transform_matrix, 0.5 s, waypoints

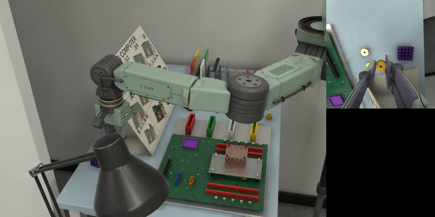R 764 277 88, 1 0 -100, 98 -21 0, 19. Base. Camera 359 1136 809, 24 -81 -54, -97 -26 -5
matrix: 0.214 0.977 0.005 0.764 0.977 -0.214 0.001 0.277 0.002 0.005 -1.000 0.088; gripper: 0.019
base: 0.000 0.000 0.000

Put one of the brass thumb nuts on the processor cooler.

matrix: -0.103 0.995 0.002 0.668 0.995 0.103 0.005 0.254 0.005 0.002 -1.000 0.138; gripper: 0.014
